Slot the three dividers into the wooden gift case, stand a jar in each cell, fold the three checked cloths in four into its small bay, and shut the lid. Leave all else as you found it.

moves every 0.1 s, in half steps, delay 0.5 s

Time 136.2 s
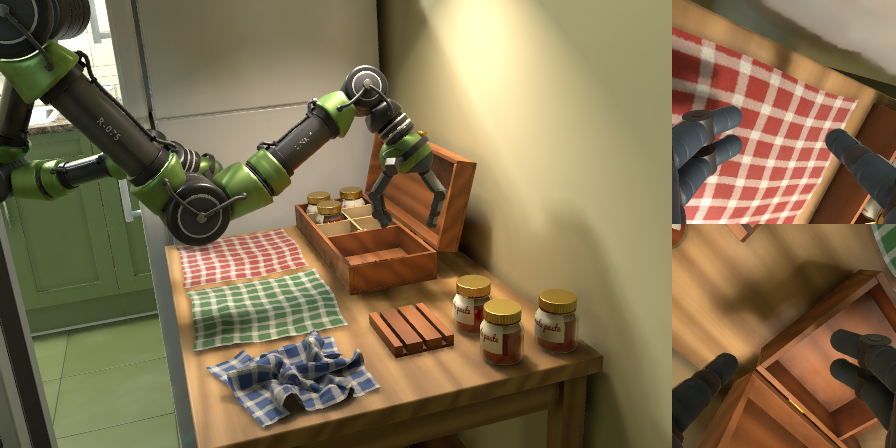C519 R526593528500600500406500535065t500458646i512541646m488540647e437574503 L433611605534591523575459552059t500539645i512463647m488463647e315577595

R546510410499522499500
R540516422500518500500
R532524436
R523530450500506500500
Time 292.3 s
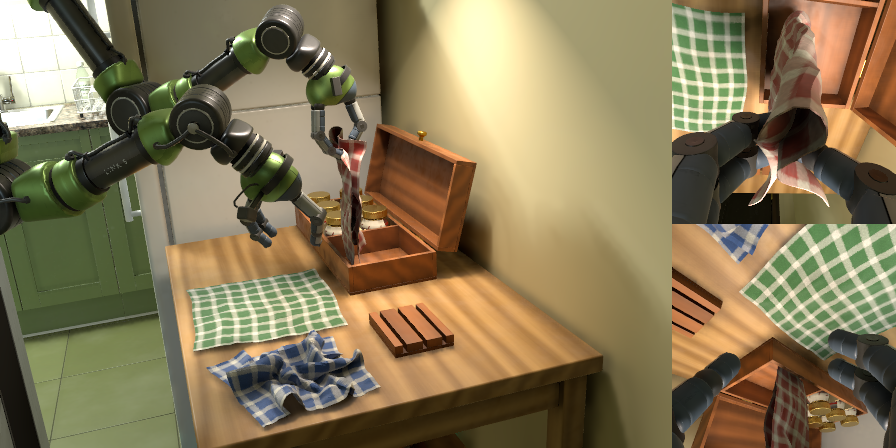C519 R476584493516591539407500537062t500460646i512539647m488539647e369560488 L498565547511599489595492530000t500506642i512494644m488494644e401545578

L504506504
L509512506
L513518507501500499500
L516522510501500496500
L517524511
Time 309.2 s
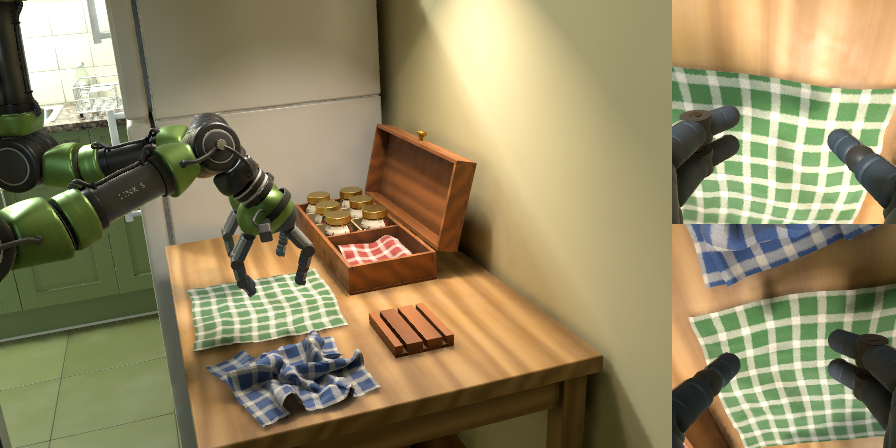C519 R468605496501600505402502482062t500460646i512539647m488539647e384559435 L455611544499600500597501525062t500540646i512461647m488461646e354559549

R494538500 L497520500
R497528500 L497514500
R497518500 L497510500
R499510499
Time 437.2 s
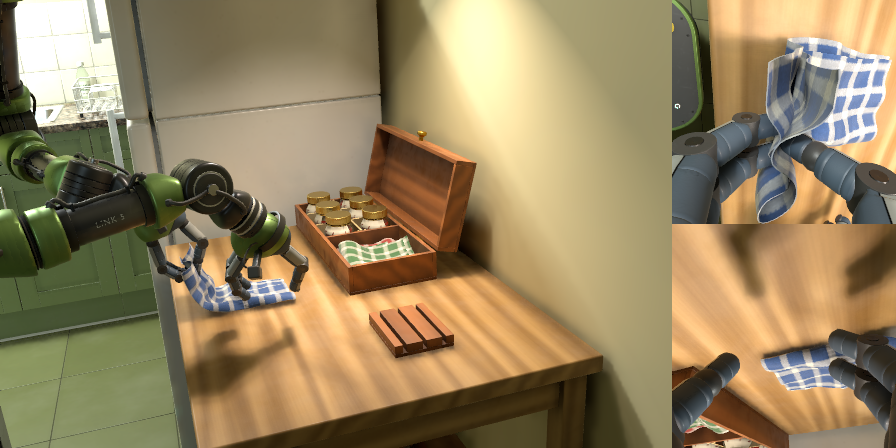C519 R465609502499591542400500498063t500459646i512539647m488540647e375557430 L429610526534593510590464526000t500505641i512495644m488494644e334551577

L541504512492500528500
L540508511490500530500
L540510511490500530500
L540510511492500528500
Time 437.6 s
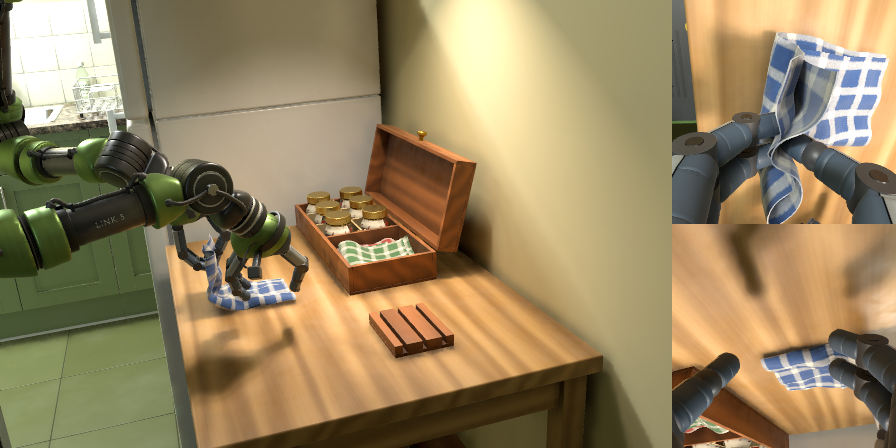C519 R465609502499591542400500498063t500459646i512539647m488540647e375557430 L437607529519598506594481528000t500505641i512495644m488494644e334554564

L537512511493500527500
L534514511492500526500
R497498500 L530520510493500524500
L528524508493500521500
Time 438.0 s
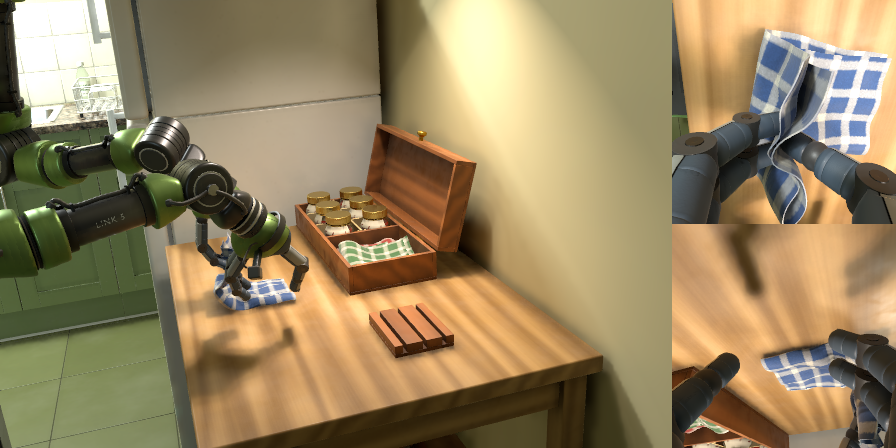C519 R465609502499591542400500498063t500459646i512539647m488540647e375557430 L444607530502600500596498528000t500505641i512495644m488495644e343558555

L524528507495500520500m500516492
L524530507496500518500
L521530507495500517500t500480488
L521528507496500516500
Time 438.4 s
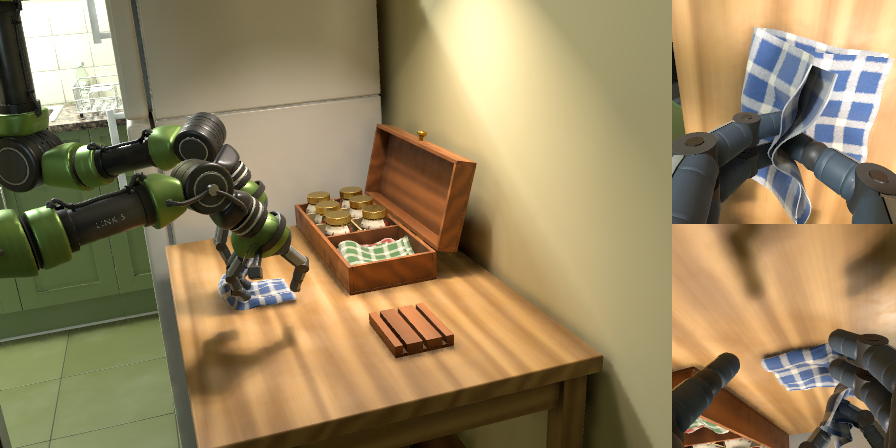C519 R465609502499591542400500498063t500459646i512539647m488540647e375557430 L450610532486599496595514528000t500505641i512495644m488495644e355560549

L517522505496500513500
L513516504497500509500
hold
L503502500499500501500
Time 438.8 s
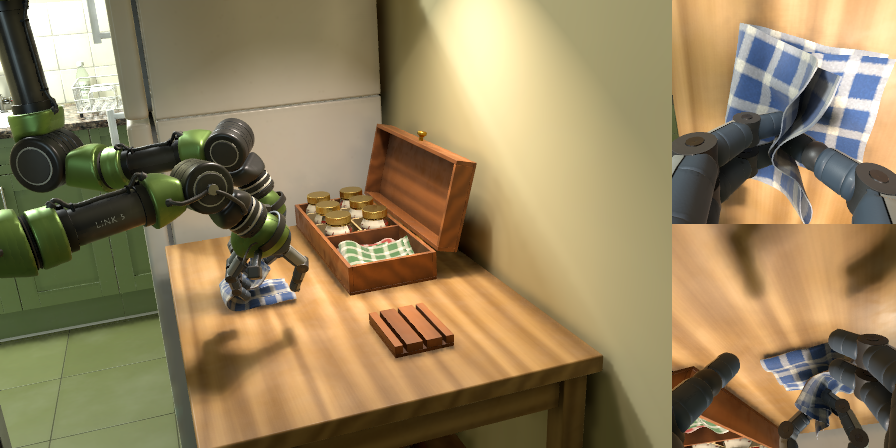C519 R465608502499591542400500498063t500459646i512539647m488540647e375557430 L454614533475597493593526527000t500505641i512495644m488495644e365560547

hold
hold
hold
L506500503
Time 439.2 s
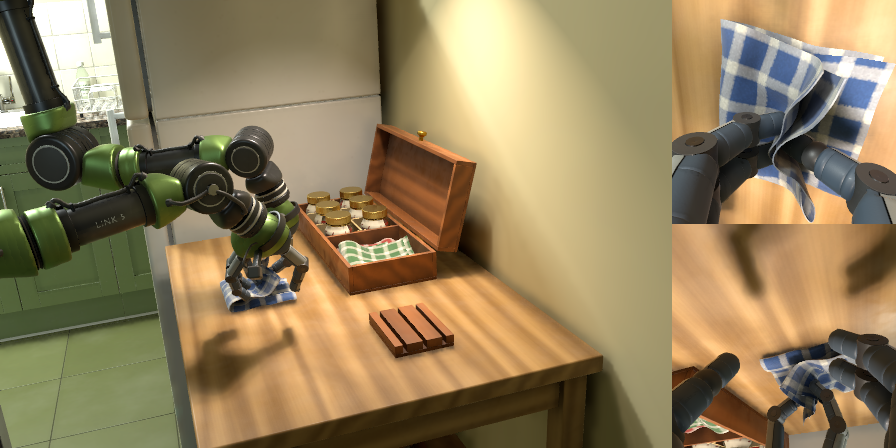C519 R465609502499591542400500498063t500459646i512539647m488540647e375557430 L457618534468594490590534526000t500505641i512495644m488495644e373559546

L513500504
L513498504t500487493i500510495m500510495
L507498504t500501500i500498500m500499500
Lt500510504i500490503m500490503
Lt500512504i500489503m500489503
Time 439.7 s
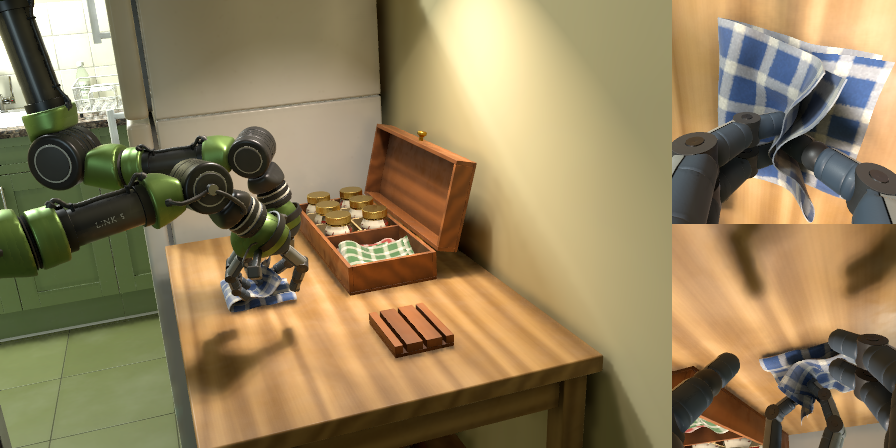C519 R465608502499591542400500498063t500459646i512539647m488540647e375557430 L457618534467594490590534526000t500505641i512495644m488495644e374559546

Lt500511504i500490503m500490503
Lt500505501i500496501m500496501
Lt500501500
Lt500503500i500496500m500496500
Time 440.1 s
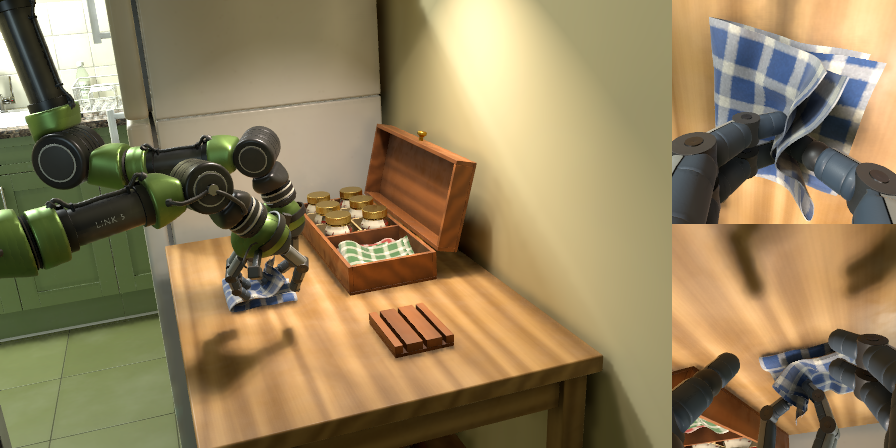C519 R465609502499591542400500498063t500459646i512539647m488540647e375557430 L459618535467594490590534526000t500506642i512493644m488494644e375559546

Lt500507500i500492500m500492500
L499498499t500507500i500493500
hold
hold
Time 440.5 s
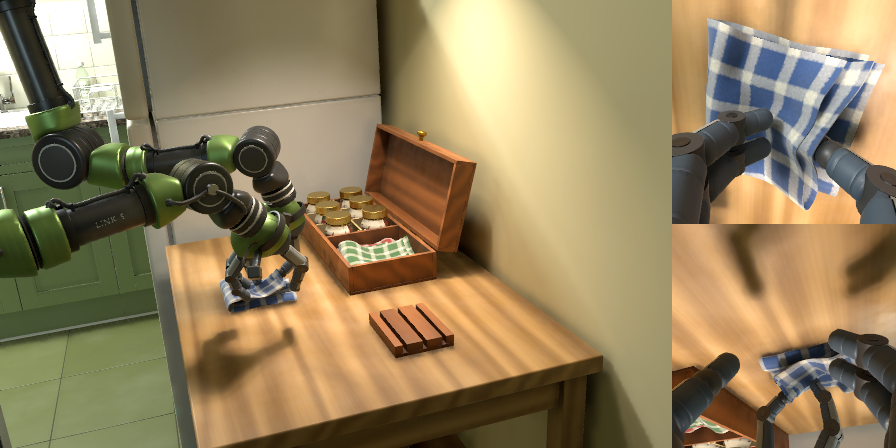C519 R465608502499591542400500498063t500459646i512539647m488540647e375557430 L459618535468594490590534526017t500518646i512484647m488484647e375559546

hold
Lt500502500i500498500m500499500
hold
L499496501
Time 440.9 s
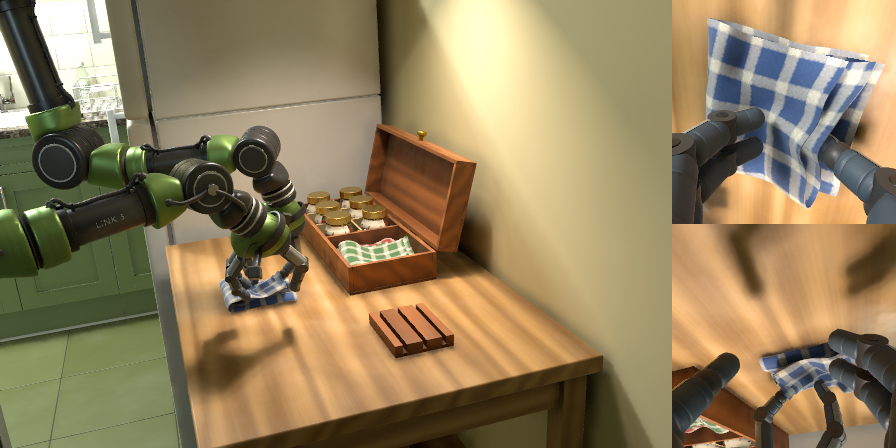C519 R465608502499591542400500498063t500459646i512539647m488540647e375557430 L459618535468594490590534526029t500524646i512477647m488477647e375559546

L501496501
L506496503
L511496503
L516496504
L520496505
L521496507
L521496507
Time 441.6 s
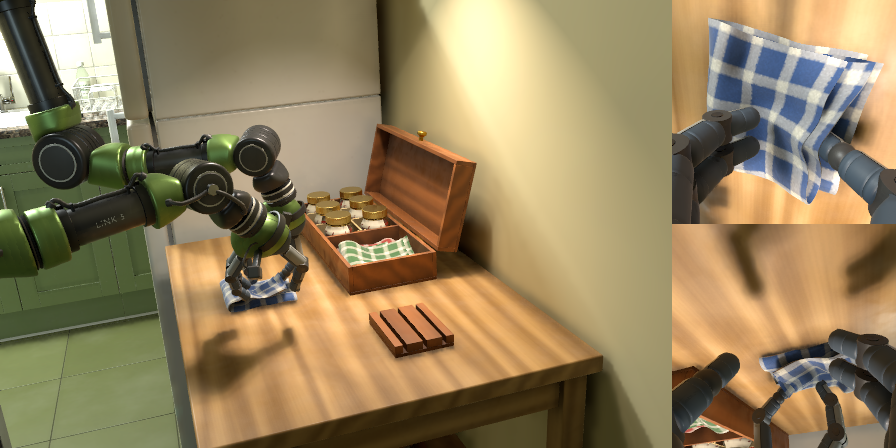C519 R465608502499591542400500498063t500459646i512539647m488540647e375557430 L459618535468594490590534526034t500526646i512475647m488475647e376559546

L521494507501500499500
L517488505501500496500
L514482505504500490500
L513474504504500484500
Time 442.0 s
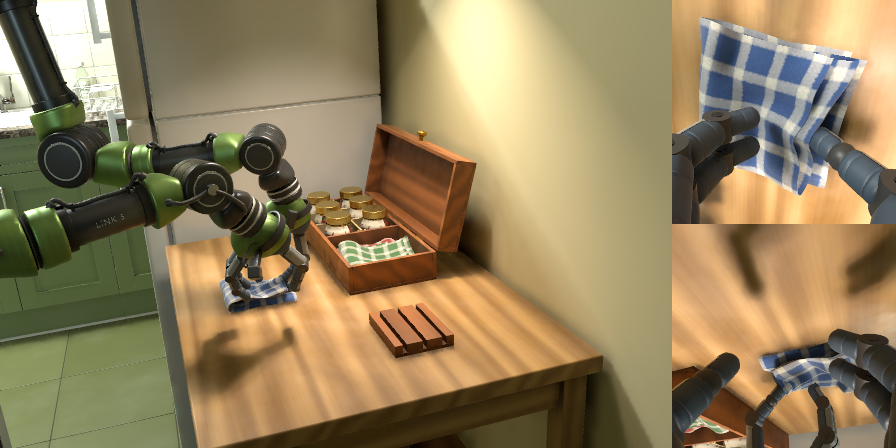C519 R465608502499591542400500498063t500459646i512539647m488540647e375557430 L462618535467594490590534526034t500526646i512475647m488475647e378558546

L509470503505500480500
L506466503505500477500
L501468501507500476500
L494472500508500474500
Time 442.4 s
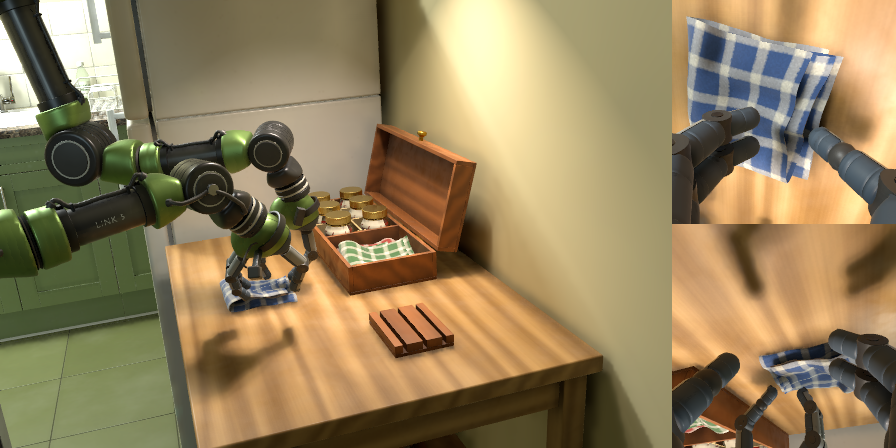C519 R465608502499591542400500498063t500459646i512539647m488540647e375557430 L466616537468594491591533526034t500526646i512475647m488475647e381558546

L487480499510500473500
L480484497510500470500
L477488497508500469500
L476490496508500469500
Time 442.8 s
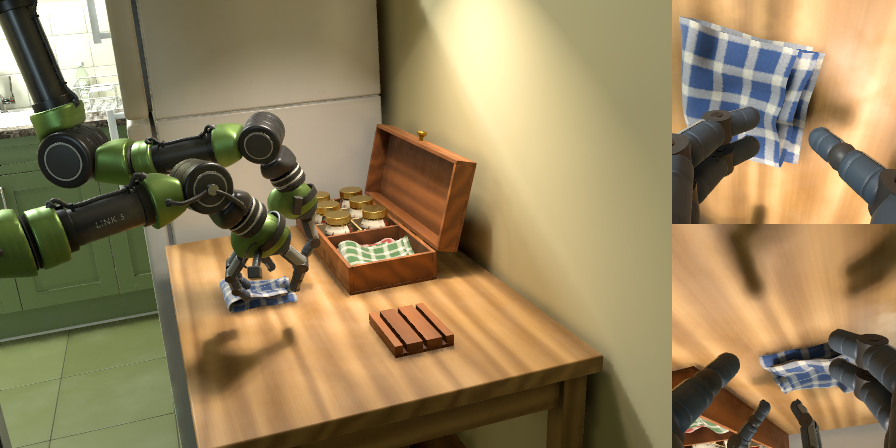C519 R465608502499591542400500498063t500459646i512539647m488540647e375557430 L468611537481598494594520527034t500526646i512475647m488475647e376558546

L476490496508500472500
L482492496507500476500
L486494497505500483500
L493496499503500489500
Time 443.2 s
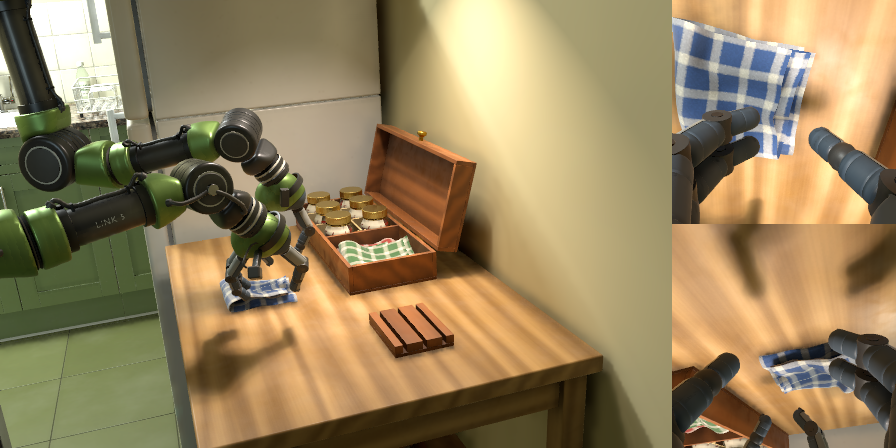C519 R465608502499591542400500498063t500459646i512539647m488540647e375557430 L467609537494600498596506528034t500526646i512475647m488475647e369559547

hold
hold
hold
R507492501499498501500t500498500i500502500m500502500 L491504497503500497500
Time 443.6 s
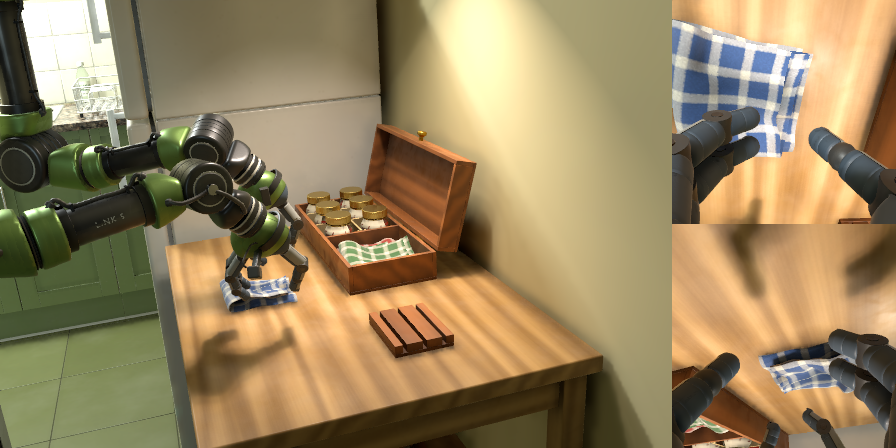C519 R465608502499591542400500498063t500459646i512539647m488540647e375557430 L464607537510599503595490528034t500526646i512475647m488475647e358560548

R517486503496498501500t500496500i500504500m500504500 L484510496503500494500
R530476504493496501500 L476520493504500490500
R537472505493494501500t500496500i500504500m500504500 L472526492503500486500
R544466507493494501500i500503500 L466530492505500483500
R547464507492494503500t500496500i500504500m500504500 L465532491505500483500
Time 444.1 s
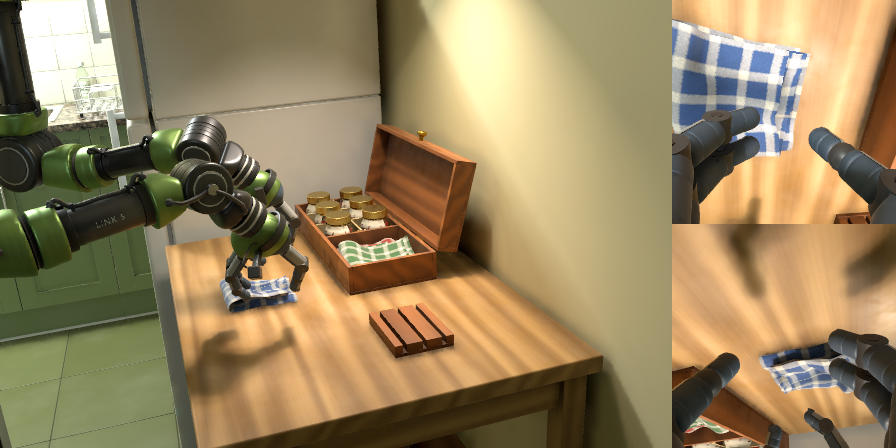C519 R465608502499591542400500498063t500459646i512539647m488540647e375557430 L463607537514599503595486528034t500526646i512475647m488475647e355559549

R547464507490494502500 L467530490504500484500
R547466509490494502500t500496500i500504500m500504500 L474530492503500489500
R544472518492494503500 L483528495501500493500
R544476526490492504500t500497500i500504500m500504500 L490526496
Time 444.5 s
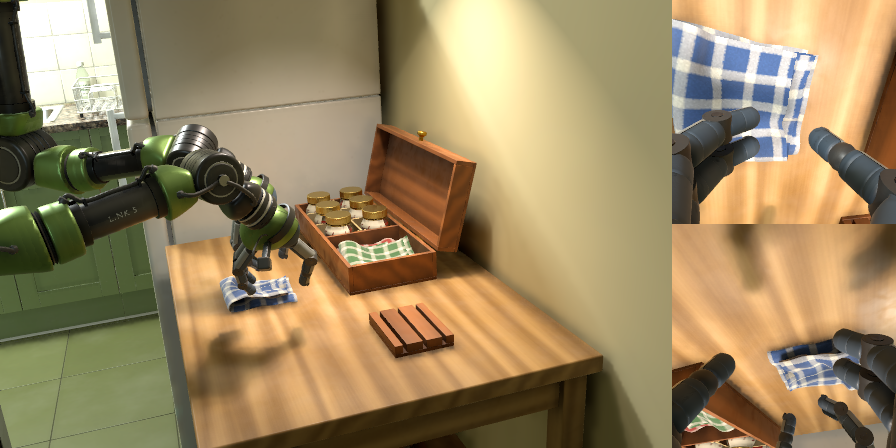C519 R469606502497592540400499496071t500455646i512543647m488543647e379558433 L461609536518598505594481528034t500526646i512475647m488475647e351559551

R541482535490492504500 L493526499
R543484539489492503500t500497500i500504500m500504500 L496524499
R541486541489494503500 L497520500
R539486538489494503500 L497514500
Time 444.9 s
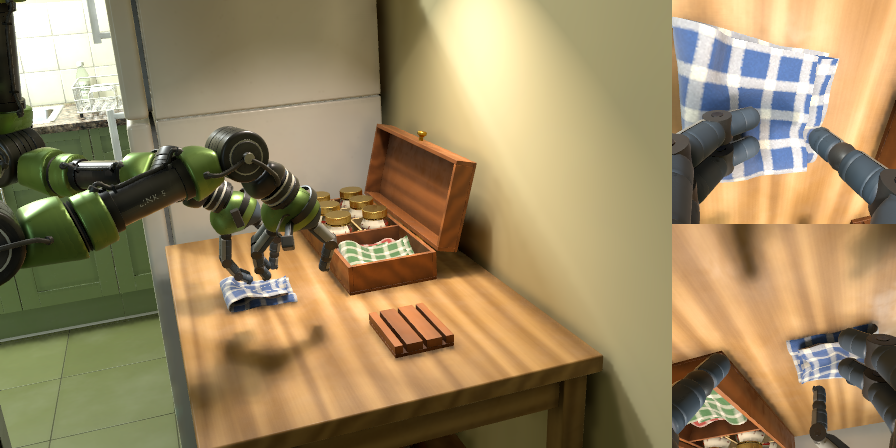C519 R476600503495593535400497492078t500452646i512547647m488547647e388560439 L456615534527596508592472527034t500526646i512475647m488475647e344558554

R527490527
hold
L499500499
hold
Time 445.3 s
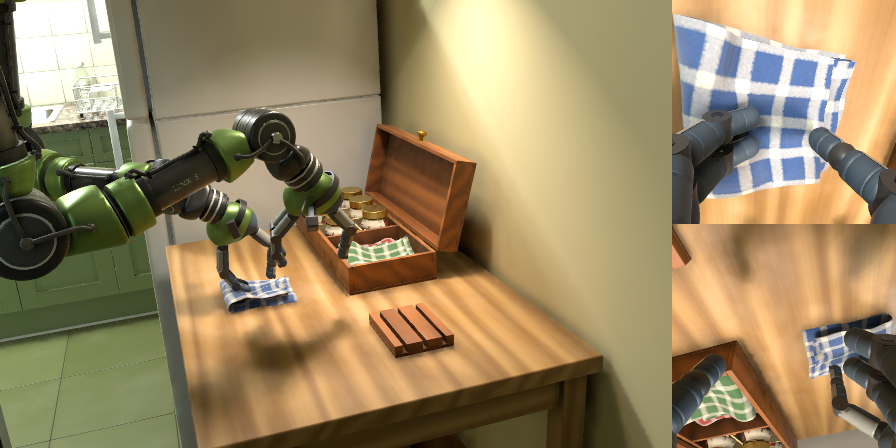C519 R484597508491595530401494488085t500449646i512550647m488551647e399559445 L455619534528596508592471527034t500526646i512475647m488475647e343558555

hold
R513494513496498501500t500498500i500502500m500502500 L499502499
R527490527492494503500t500496500i500504500m500503500
R539486538490492504500 L496502499
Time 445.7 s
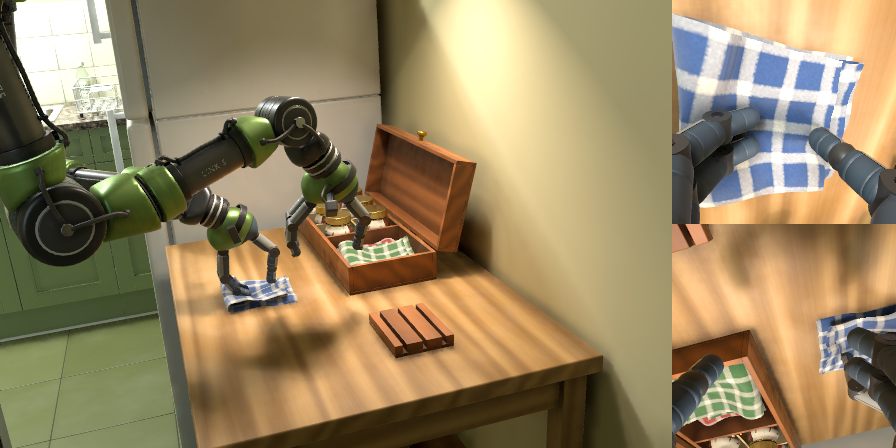C519 R489596513489596524401492486088t500447646i512552647m488552647e407558451 L455621534528596508592471527034t500526646i512475647m488475647e343558555

R541488541490492504500t500496500i500504500m500504500 L490502499
R541486541489494503500 L480500495m500499500
R540486539489494503500t500496500i500503500m500504500 L472500492
R537490539489494503500 L465500491i500499500m500498500
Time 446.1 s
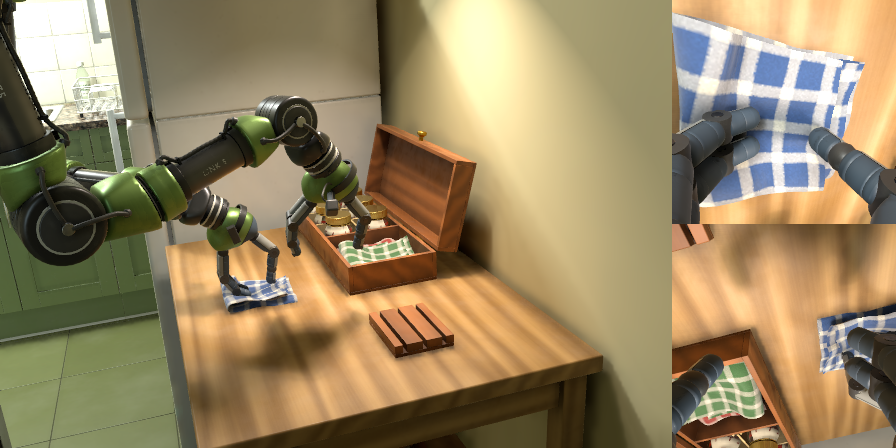C519 R489596513489596524401492486089t500447646i512553647m488553647e407558451 L454621534528596508592471527034t500526646i512475647m488475647e343558555

R537496539492494503500t500496500i500504500m500503500 L463500489
R537502539492496503500 L462500488m500498500
R536508538492496503500t500497500i500504500m500504500 L462500488m500498500
R534510539492498503500 L462500488i500498500
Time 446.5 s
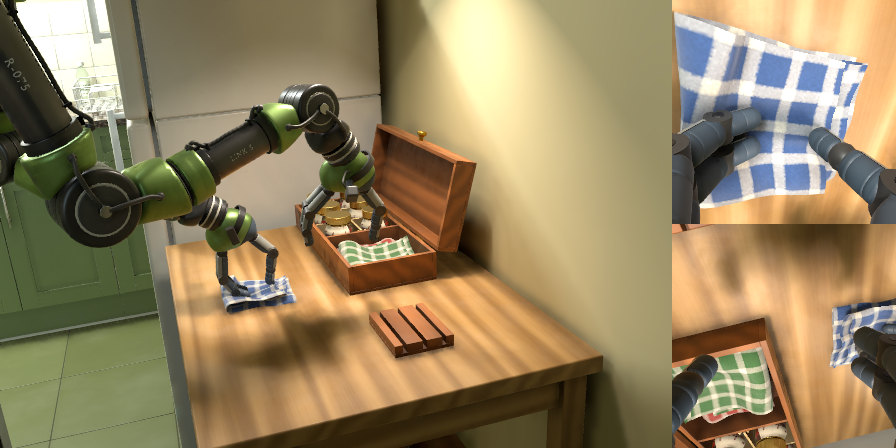C519 R496594520485597518402488482097t500442646i512557647m488557647e417555459 L454621534528596508592471527034t500526646i512476647m488476647e342558555

R533512538492498503500t500497500i500503500m500504500 L462500488
R533510538493498501500 L462500488
R533510538493496501500t500497500i500503500m500503500 L462500488m500498501
R533510538493496501500 L462500488i500499501
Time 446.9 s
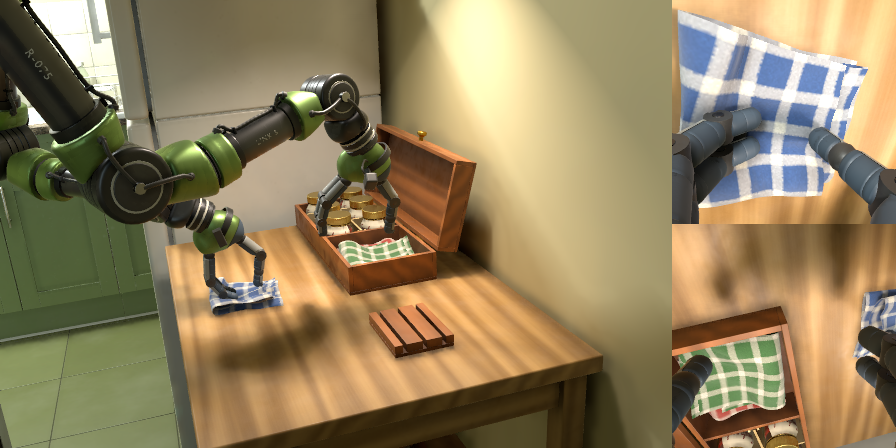C519 R503593526483598512403485480105t500438646i512560647m488560647e426550466 L448621532528596508592471527034t500526646i512476646m488476646e339556558

R532512536493496501500 L463500486
R529514531494498503500 L462502488i500499501
R521518524 L463502489
R516520515497500500500 L463502489
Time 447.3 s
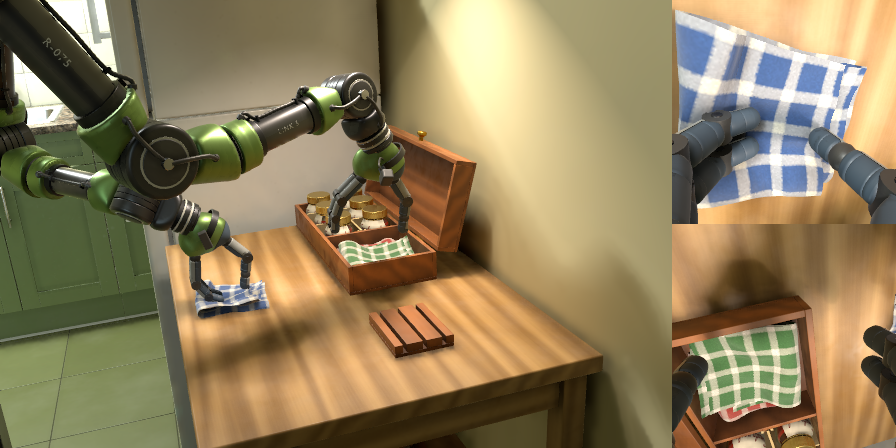C519 R509595532480598506404482479112t500435646i512564647m488564647e434545473 L442621530528596508592471527034t500526646i512475646m488475646e336555562

R506524508 L462500488
R503520503 L462500488i500497501
R500518500 L462500488
R500510500 L467502490m500497501
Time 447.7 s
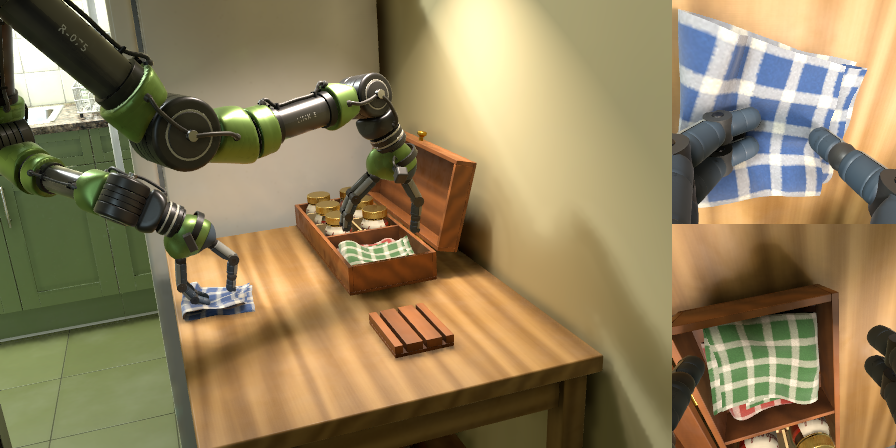C519 R514597538479598502405480478116t500433646i512566647m488566647e441537480 L436621529528596508592471527034t500526646i512475647m488475647e334554566

L474502492i500497500
L484502493
hold
hold
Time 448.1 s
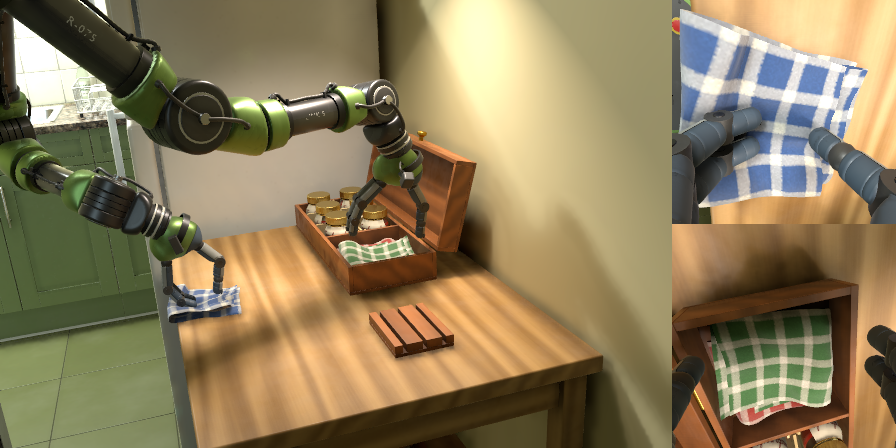C519 R516601541478598500405479478116t500433646i512566647m488566647e444533483 L430621527528596508592471527034t500526646i512476647m488475647e334552571

L499500499
hold
Li500497501
Lm500496500
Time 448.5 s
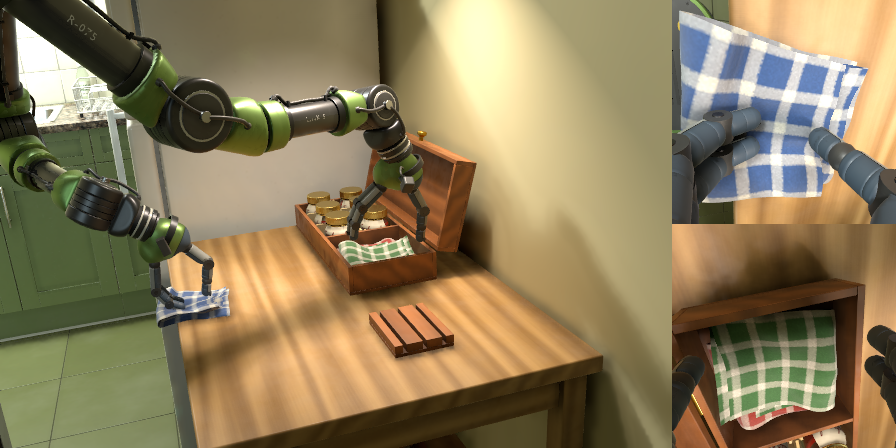C519 R516603541479598500405479478116t500433646i512566647m488566647e444533483 L426621526528596508592471527034t500526646i512475646m488475647e334552575

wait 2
R499496499
Li500498501
Lm500498501
hold
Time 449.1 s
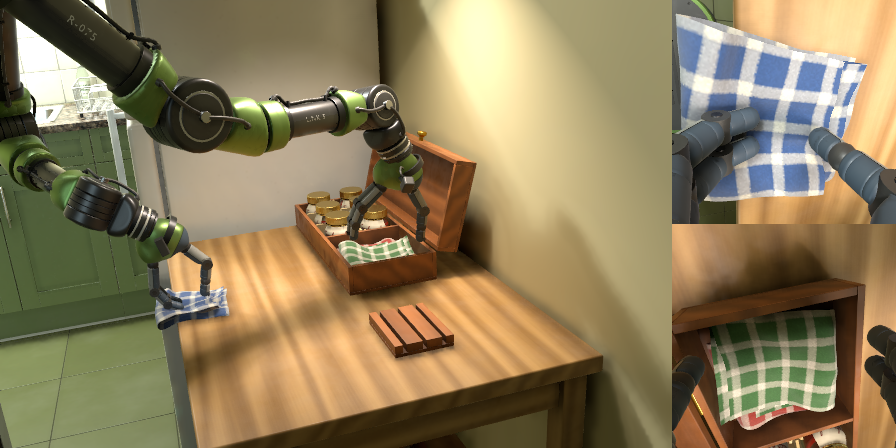C519 R516603541479598500405479478116t500433646i512566647m488566647e444533483 L425621526528596508592471527035t500526646i512474647m488475647e334551575

Lm500499501
hold
R499502496501500501500
R500510494501500504500 Li500498500
R503518491503500508500
R504524490504500510500
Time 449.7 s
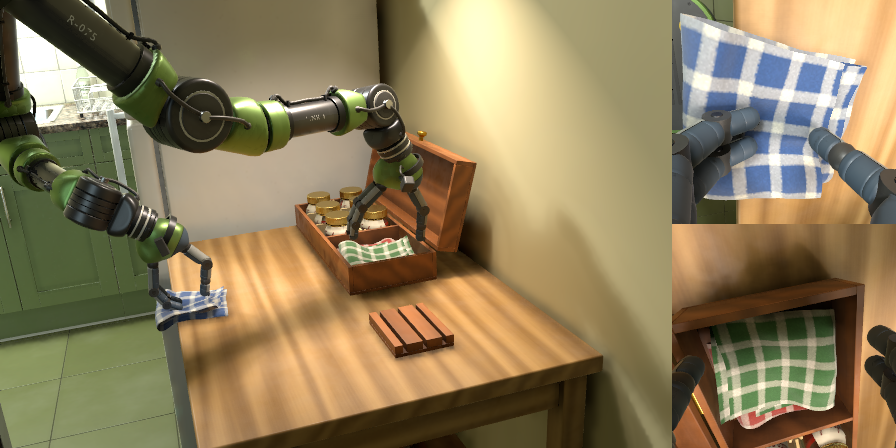C519 R516603541479598500405479478116t500433646i512566647m488566647e444533483 L425621526528596508592471527035t500526646i512475647m488474647e334551575

R503526491503498508500 Li500499500m500499500
R500526494
R500524497501500501500
R499524499
R497524497 Li500499501
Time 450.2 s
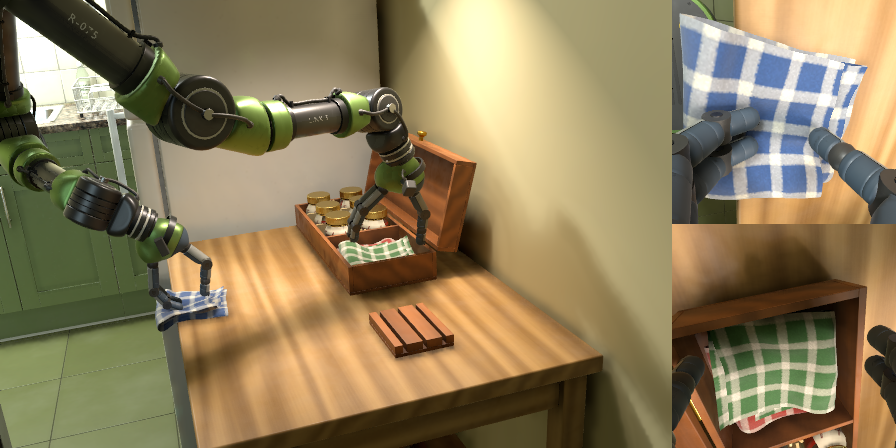C519 R517604540476597501405477478116t500433646i512566647m488566647e445532483 L425621526528596508592471527035t500526646i512474647m488474647e334551575

R497522497
R496518499
R493510499
R489504500t500499499
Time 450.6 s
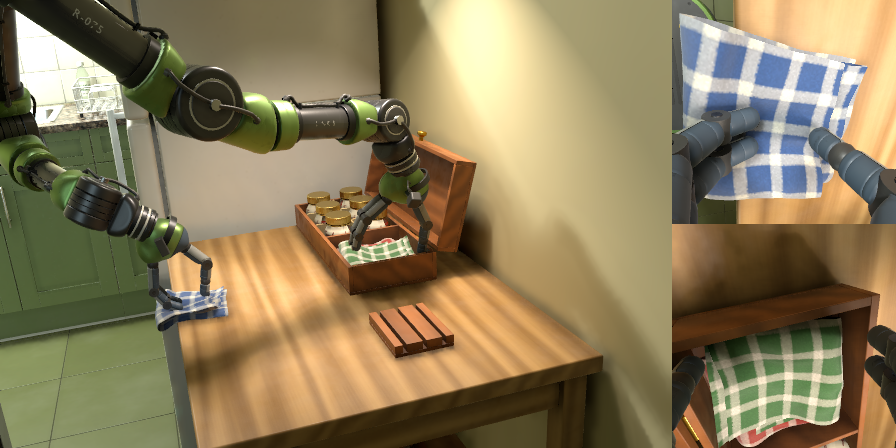C519 R517609540473596502406474477116t500433646i512566647m488566647e448529484 L425621526528596508592471527035t500526646i512475646m488474646e334551575

R487500502 Lm500500501
R487496504
R490496507
R492494511
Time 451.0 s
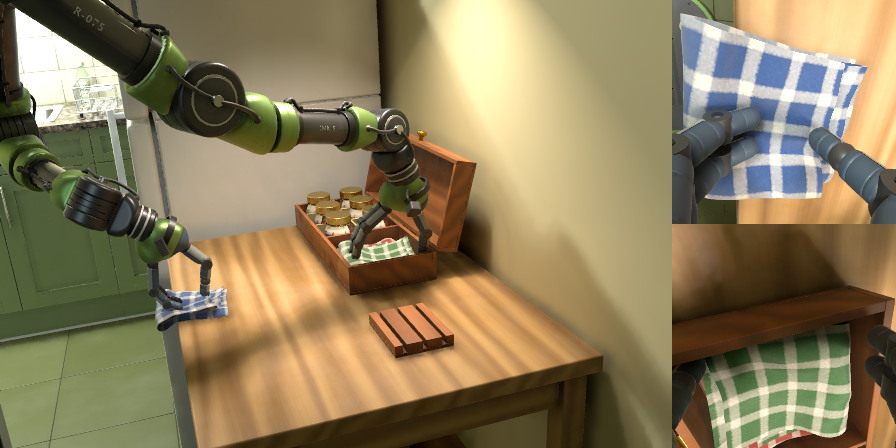C519 R517613540473596503406474477115t500434646i512566647m488566647e449528484 L425621526528596508592471527035t500526646i512475647m488474646e334551575

R493494513
R493494516
R493494516 Lm500499500
R495494514 Li500499500
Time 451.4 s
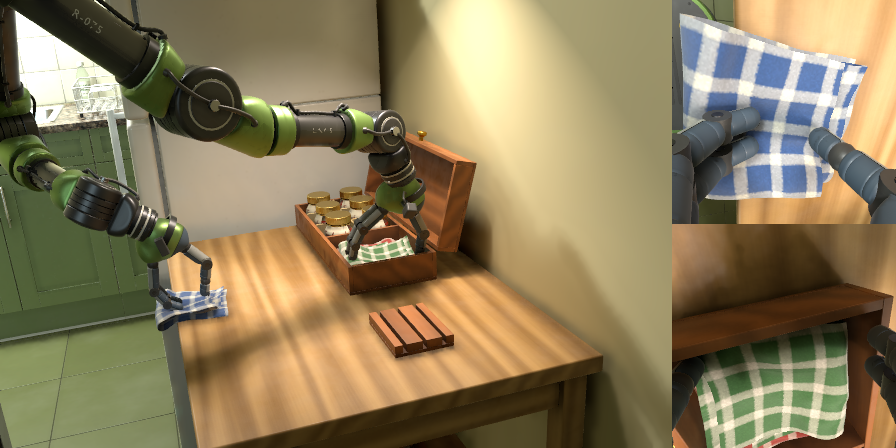C519 R515613540473596503406474477116t500433645i512566647m488566647e448529484 L425621526528596508592471527035t500526646i512475647m488475647e334551575

R493494513
R494494511
R494496511
R494496509
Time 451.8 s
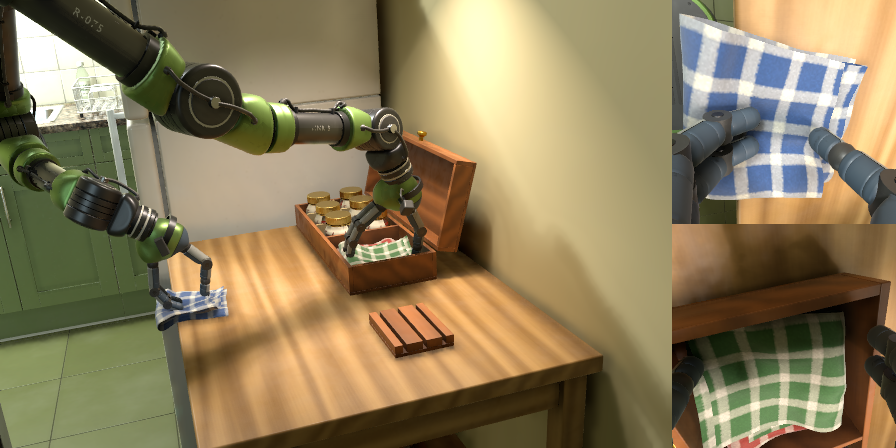C519 R514612543473596503406474477116t500433645i512566647m488566647e448529485 L425621526528596508592471527035t500526646i512475647m488475647e334551575

R496498504
hold
Li500498500
R499498499
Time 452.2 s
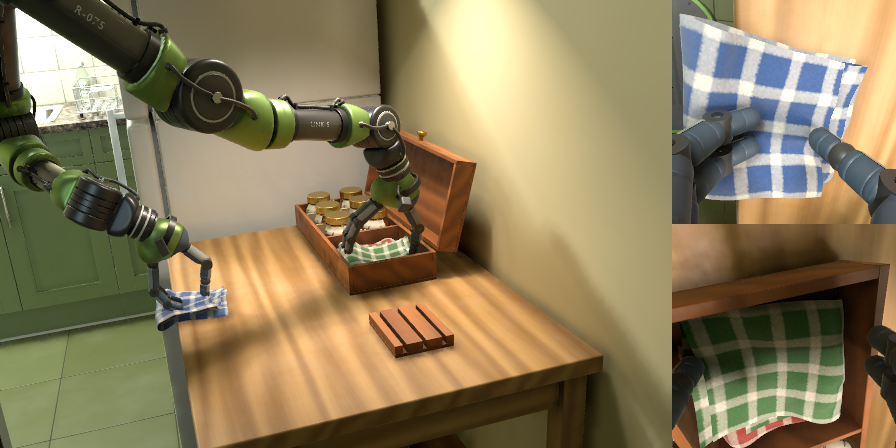C519 R513612545473596503406474477116t500433645i512566647m488566647e448527487 L425621526528596508592471527035t500526646i512475647m488475647e334551575

hold
Rt500502500i500498499m500498499 Li500499500
R499500499t500507502i500496501m500496501
R501504499t500504501i500498500m500498500
R501506499t500506501i500497501m500497501
R504508499t500513501i500490501m500490501
R504510499t500502499i500497499m500497499
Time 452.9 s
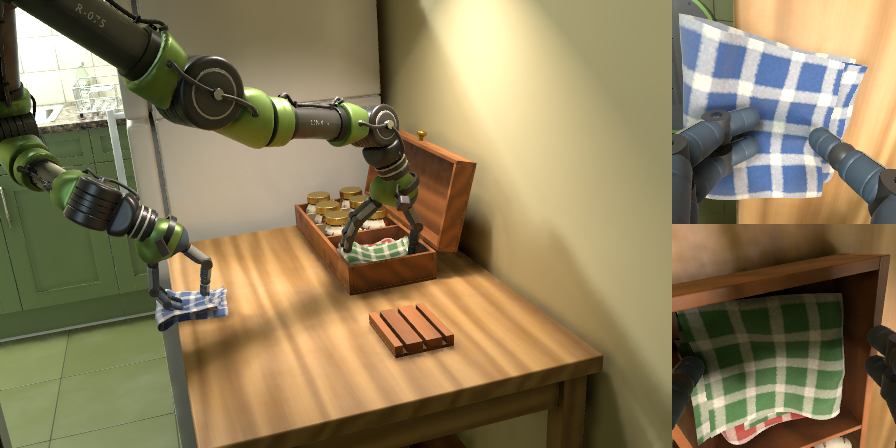C519 R513612546473596503406474477116t500433645i512566647m488566647e448526488 L425621526528596508592471527035t500526646i512474646m488475647e334551575

R503512500i500498499m500498499
R501508501t500502500i500499500m500499500 Li500499501
R497506503t500498500i500501500m500501500
R494500509t500498500
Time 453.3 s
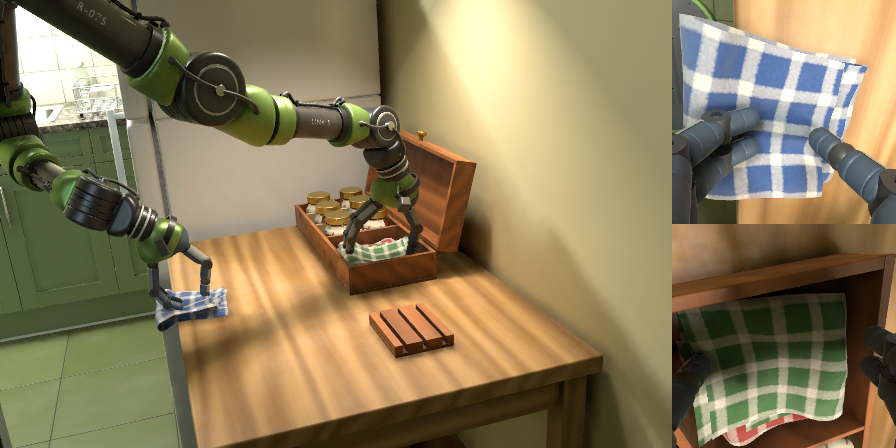C519 R513612546473596503406474477106t500439646i512562647m488562647e449525489 L425621526528596508592471527035t500526646i512475646m488475647e334551575

R492500511
R490496513
R490496513e516458524
R489496511e509470517
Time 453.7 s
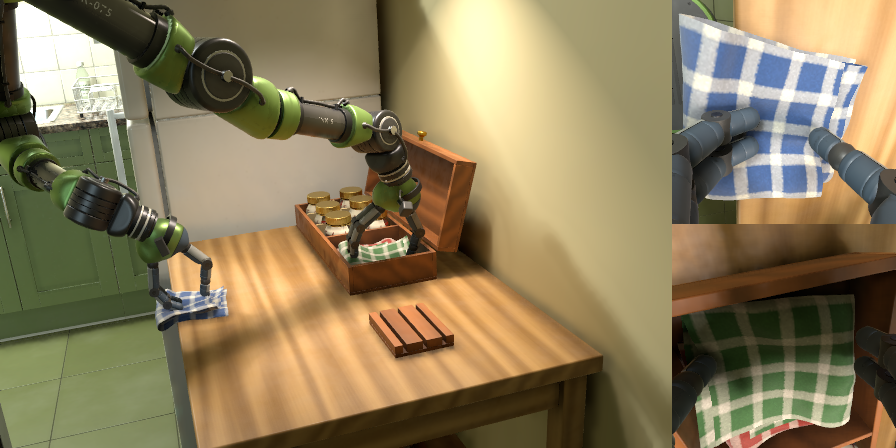C519 R514614547473596503406474477097t500444646i512558647m488558647e452521491 L425621526528596508592471527035t500526646i512475647m488475647e334551575

R489494511e506478514
Li500499500
hold
R494498497
